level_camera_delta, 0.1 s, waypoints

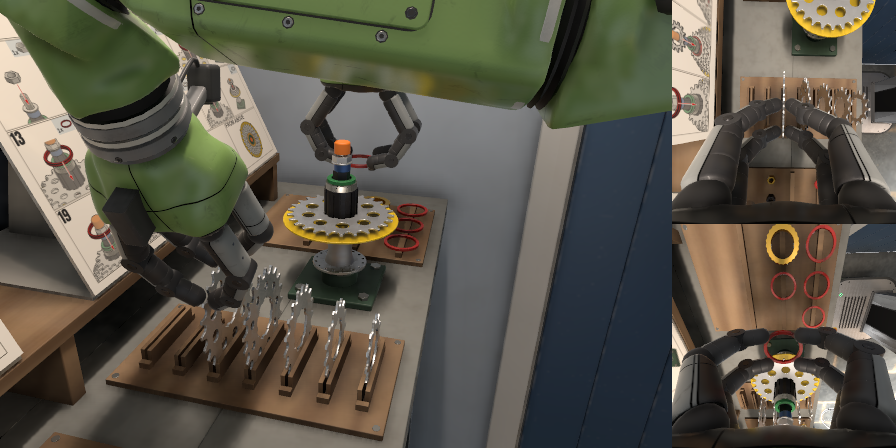R 32 196 610, -1 100 0, 97 1 -24, 24, tips 18 -22 130, 18 18 130, -18 18 130, -18 -20 131. L -91 209 369, 12 88 46, 97 0 -25, 2, tips 18 8 146, 18 -10 146, -18 -10 146, -18 8 146. Base. Camera 300, 1 41 91, 100 -2 0

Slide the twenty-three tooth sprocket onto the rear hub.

R494453478500501499485t500500499i500497499m500495498r500506497 L500499500500499500498t500497500i500503500m500504500r500496500 B500499500
